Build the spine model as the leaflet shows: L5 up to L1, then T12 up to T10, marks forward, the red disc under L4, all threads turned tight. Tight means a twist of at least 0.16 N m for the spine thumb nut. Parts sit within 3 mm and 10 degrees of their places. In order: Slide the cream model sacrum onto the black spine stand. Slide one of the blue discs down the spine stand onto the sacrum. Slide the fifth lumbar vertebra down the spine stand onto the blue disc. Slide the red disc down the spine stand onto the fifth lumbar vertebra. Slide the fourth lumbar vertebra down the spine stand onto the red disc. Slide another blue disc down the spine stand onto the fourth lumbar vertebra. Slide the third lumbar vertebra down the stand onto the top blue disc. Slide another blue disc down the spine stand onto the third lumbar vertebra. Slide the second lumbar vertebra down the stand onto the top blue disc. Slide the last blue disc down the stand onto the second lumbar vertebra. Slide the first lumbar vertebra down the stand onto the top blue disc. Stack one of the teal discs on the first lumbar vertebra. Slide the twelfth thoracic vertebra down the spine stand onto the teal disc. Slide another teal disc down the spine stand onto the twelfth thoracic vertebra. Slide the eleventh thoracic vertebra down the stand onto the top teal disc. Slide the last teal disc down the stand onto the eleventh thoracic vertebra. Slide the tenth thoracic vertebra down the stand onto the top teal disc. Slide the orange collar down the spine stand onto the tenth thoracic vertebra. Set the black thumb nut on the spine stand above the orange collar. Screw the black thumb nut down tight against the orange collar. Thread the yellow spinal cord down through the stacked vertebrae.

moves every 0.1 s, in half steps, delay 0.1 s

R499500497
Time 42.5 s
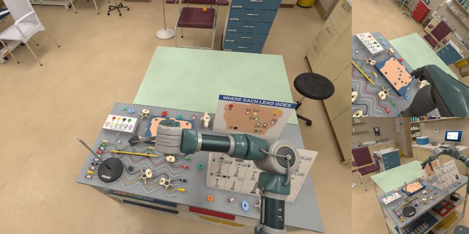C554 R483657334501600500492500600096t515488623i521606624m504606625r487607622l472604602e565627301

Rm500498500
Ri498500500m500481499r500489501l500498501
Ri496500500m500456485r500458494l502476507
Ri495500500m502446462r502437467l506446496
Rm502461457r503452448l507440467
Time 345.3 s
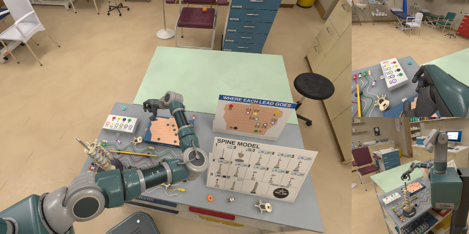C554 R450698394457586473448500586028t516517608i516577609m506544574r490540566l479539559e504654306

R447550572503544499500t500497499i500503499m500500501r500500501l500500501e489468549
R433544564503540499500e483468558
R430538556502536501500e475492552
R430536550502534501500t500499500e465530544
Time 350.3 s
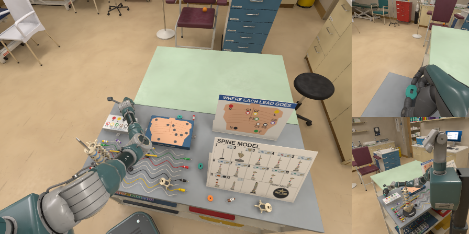C554 R396738443452587512523500597018t517523606i517569608m506544567r490540559l479540554e446683338

R529422455t500503499i501495498m500501498
R537420440i501494498m500501498l500501499
R546420424t500504498i501493497r500501499l500501499
R554420414t500505498m500500499
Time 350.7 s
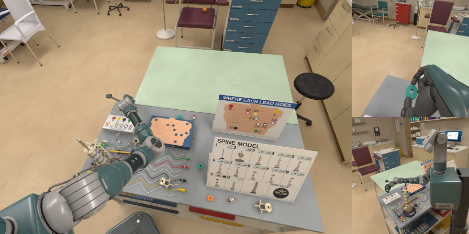C554 R402722434452587512523499597019t517523607i517569608m506545564r490541558l478541552e462681333

R557422407500496500500t500506498i501492497r499501499l500501499
R558422405500494500500t500507498i501491497m500500499r499501499e614426453
R553422407499488502500e609406453
R543424409497482501500r500501499e584430446
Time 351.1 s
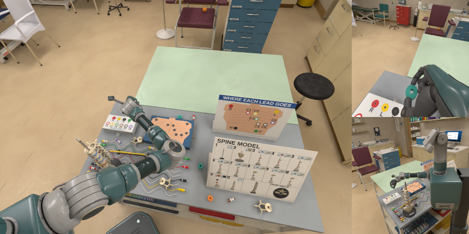C554 R414707415452587512521499598019t517523607i517569608m506545563r490542557l478542551e485671323

R535424408498474499500e557474433
R529422406498468499500e542496427
R519418404500460500500
R501418406500450500500
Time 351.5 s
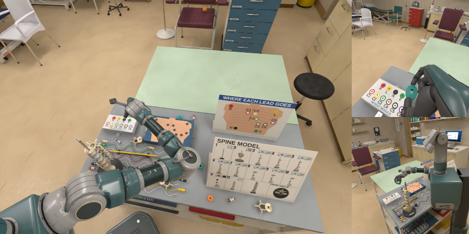C554 R421692396450587502503500600019t517523607i517569608m506545563r490543556l478542551e498663311

R482420406500444500500
R463418410500438500500
R449420408500434500500
R442418410499430502500
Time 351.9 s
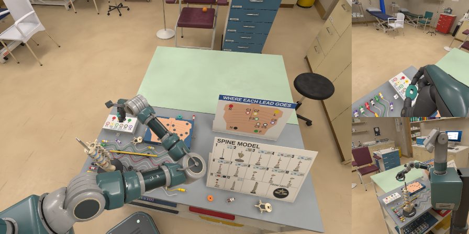C554 R417676377454587483464499593019t517523607i517569608m506545563r490543556l478542551e502661305

R440418409497430501500
R437418410499430502500
R437420410500432500500
R439420411499434502500
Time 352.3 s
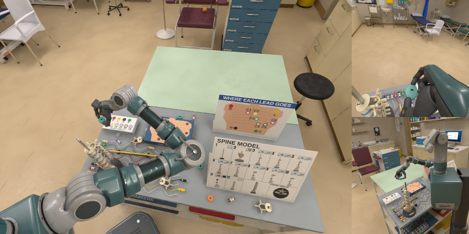C554 R405660358468587463425500566019t517523607i517569608m506545563r490543556l478542551e501652314

R444428419499440502500
R452438431499448502500
R463452446499462502500
R474466462499474502500
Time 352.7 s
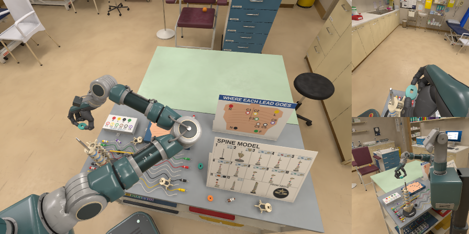C554 R396647342485587453405501532019t517523607i517569608m506545563r490543556l478542551e499631325

R486478477499484502500
Rt500504498i501494497
Rt500502499i501496499
Rm500500501r500500501
